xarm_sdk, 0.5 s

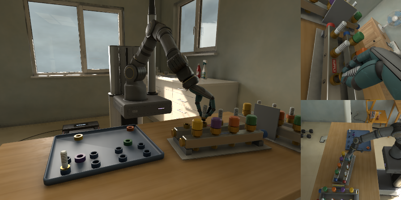R 534 116 112, 0 0 -100, 75 66 0, 6, tips 13 29 104, 21 46 105, 5 49 105. Base. Camera 1050 -328 307, -90 39 -21, 39 92 0
arm.set_servo_cartesian([534.2, 115.9, 112.1, 179.9, 0.0, 131.6])
arm.set_gripper_position(64)
arm.move_thumb(12.9, 29.1, 104.3)
arm.move_index(20.6, 46.1, 105.3)
arm.move_middle(4.9, 49.5, 104.9)
base.move(0.0, 0.0, 0.0)

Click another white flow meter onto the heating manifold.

arm.set_servo_cartesian([534.4, 117.9, 111.8, 179.9, 0.1, 131.9])
arm.set_gripper_position(0)
arm.move_thumb(14.2, 42.8, 99.4)
arm.move_index(18.6, 38.8, 102.4)
arm.move_middle(4.7, 42.6, 101.8)
base.move(0.1, 0.0, 0.0)
